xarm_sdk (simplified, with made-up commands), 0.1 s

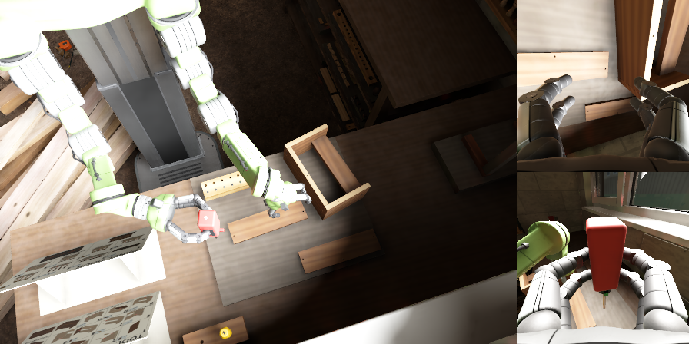R 599 126 1220, 48 86 -17, 87 -49 1, 35, tips 19 -23 145, 18 28 147, -18 28 146, -18 -23 144. L 542 381 977, 1 32 -95, -3 95 32, 89, tips 18 53 147, 18 -53 146, -18 -53 147, -18 53 147. Base. Camera 901 188 2208, -37 10 -92, 30 95 -2
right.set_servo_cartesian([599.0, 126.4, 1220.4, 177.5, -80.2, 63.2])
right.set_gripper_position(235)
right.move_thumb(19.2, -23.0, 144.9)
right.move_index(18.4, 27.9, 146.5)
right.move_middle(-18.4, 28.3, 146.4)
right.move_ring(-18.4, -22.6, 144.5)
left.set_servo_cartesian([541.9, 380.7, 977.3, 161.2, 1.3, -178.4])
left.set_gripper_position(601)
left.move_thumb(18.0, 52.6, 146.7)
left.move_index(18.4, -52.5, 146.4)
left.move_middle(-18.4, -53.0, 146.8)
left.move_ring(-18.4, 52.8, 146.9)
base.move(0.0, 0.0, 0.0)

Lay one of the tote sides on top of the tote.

right.set_servo_cartesian([598.8, 126.5, 1221.1, 177.3, -80.3, 63.4])
right.set_gripper_position(137)
right.move_thumb(19.1, 14.8, 123.9)
right.move_index(17.4, -26.3, 111.6)
right.move_middle(-19.4, -25.6, 112.4)
right.move_ring(-19.4, 26.5, 112.5)
left.set_servo_cartesian([539.8, 363.7, 959.7, 165.3, -4.5, -200.0])
left.set_gripper_position(605)
left.move_thumb(18.0, 52.9, 146.6)
left.move_index(18.4, -52.0, 146.2)
left.move_middle(-18.4, -53.3, 146.7)
left.move_ring(-18.4, 52.7, 146.4)
base.move(-0.1, 0.0, 0.0)
